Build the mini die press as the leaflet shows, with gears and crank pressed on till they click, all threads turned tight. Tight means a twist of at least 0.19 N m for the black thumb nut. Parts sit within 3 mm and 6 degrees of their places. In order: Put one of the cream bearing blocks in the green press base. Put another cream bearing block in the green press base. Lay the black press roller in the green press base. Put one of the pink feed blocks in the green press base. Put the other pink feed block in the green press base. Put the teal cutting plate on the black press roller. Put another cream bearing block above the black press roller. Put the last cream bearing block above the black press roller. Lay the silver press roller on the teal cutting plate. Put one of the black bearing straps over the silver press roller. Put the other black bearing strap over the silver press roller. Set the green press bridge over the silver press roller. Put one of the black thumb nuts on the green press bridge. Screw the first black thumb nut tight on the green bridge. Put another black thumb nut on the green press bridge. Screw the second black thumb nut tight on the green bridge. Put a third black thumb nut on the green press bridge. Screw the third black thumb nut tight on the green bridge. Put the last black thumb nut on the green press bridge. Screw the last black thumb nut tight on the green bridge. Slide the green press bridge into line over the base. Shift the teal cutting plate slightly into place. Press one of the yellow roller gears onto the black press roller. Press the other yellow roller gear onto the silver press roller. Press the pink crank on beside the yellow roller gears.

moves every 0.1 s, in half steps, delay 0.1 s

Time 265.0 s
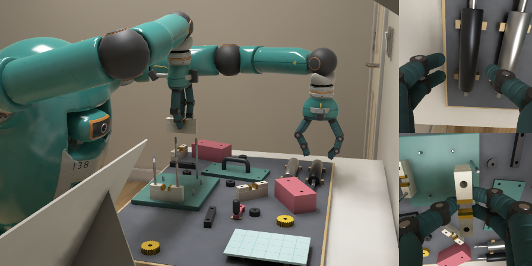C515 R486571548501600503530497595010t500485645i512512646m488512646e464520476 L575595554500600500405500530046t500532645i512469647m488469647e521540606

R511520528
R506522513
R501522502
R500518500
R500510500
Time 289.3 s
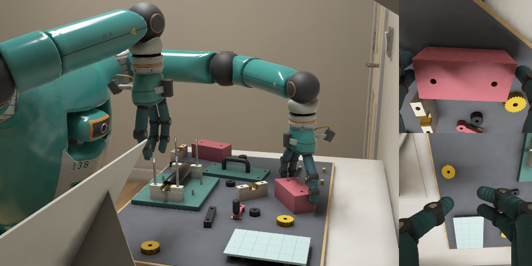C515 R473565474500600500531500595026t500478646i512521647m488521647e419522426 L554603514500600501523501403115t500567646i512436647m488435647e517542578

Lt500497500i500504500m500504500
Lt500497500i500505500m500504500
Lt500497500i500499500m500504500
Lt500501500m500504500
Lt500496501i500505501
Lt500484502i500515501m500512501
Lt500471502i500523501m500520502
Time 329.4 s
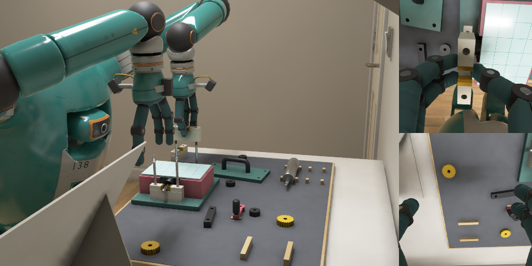C515 R474564474500600499530501595110t500436646i512563647m488563647e420524426 L487578553502600503468504405010t500514645i512486646m488487646e511504621

L500522500
L500520500
hold
hold
L500500500
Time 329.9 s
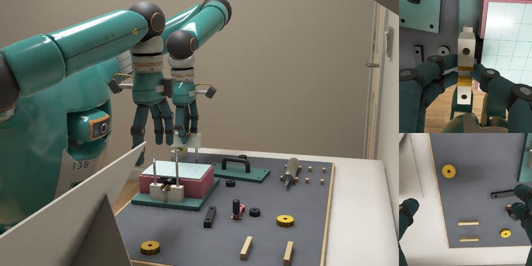C515 R474565474500600499530501595110t500436646i512563647m488563647e420524426 L487582553502600503468504405010t500514645i512486646m488487646e512506620

hold
L500502500
L500516500
L500534500
L500544500
L500544500
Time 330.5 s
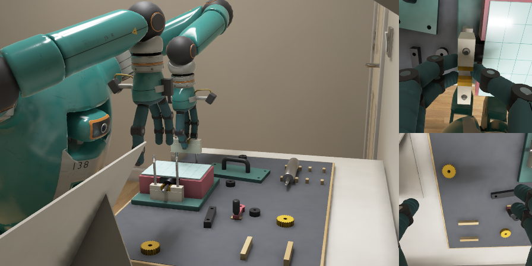C515 R474565474500600499530501595110t500436646i512563647m488563647e420524426 L487588553502600503468504405010t500514645i512486646m488487646e513510618

L500536500e507512490
L500524500
L500512500
hold
hold
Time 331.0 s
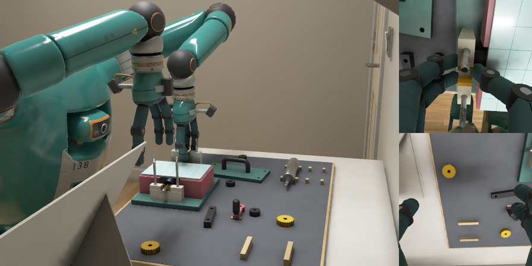C515 R474564474500600499530501595110t500436646i512563647m488563647e420524426 L487594553502600503468504405010t500514645i512486646m488487646e514512617

hold
Lt500490496i500509497m500509497
Lt500499500i500501500m500501500
Lt500501500i500499500m500499500
Lt500502500i500497500m500497500
Lt500503499i500496499m500496499
Lt500505500i500495500m500494500
Lt500505500
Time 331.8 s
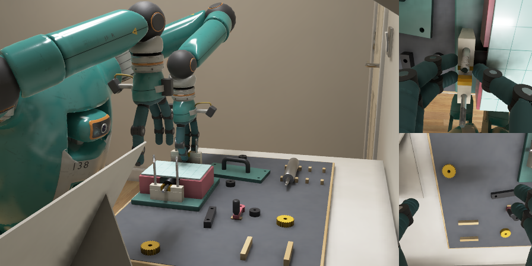C515 R474564474500600499530501595110t500436646i512563647m488563647e420524426 L487594553502600503468504405018t500518645i512483646m488483646e514512617

Lm500497500
hold
Li500499500
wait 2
R501502526500492500500t500511500i500492500m500491500 L500476500
R502504556500482500500t500514500i500489500m500488500 L500452500
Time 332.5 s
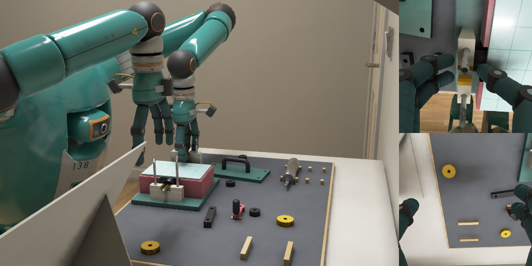C515 R474565474500600499530501596110t500436646i512563647m488563647e421525426 L487594553502600503468504405026t500522645i512479647m488479647e514511617

R502506585500472500500i500489500m500488500 L502434504
R502508600500466500500t500506500i500489500m500488500 L504426509
R504508608500464500500t500503500i500489500m500488500 L516428526e474470549
R505508610501464502500t500503500i500489500m500488500 L528436546
R503508611501464502500t500506500i500488500m500488500 L540452567498500501500
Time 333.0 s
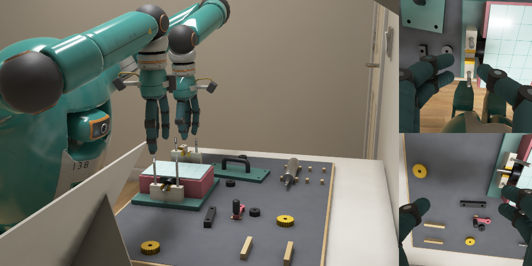C515 R474566496500600499505501600079t500450646i512547647m488545647e436525435 L489577556502600503468504405026t500522645i512479647m488479647e510505624

R503508611500464500500t500508500i500488500m500488500e571496573 L548470579
R505508610502464499500t500509500i500488500m500488500e566492580 L553478586499500503500
R504510608502464499500t500509500i500489500m500495500 L553478586
R504510608500464500500t500511500i500495500m500495500 L549480581
R504508608500464500500t500512500i500496500 L545480574500500500500
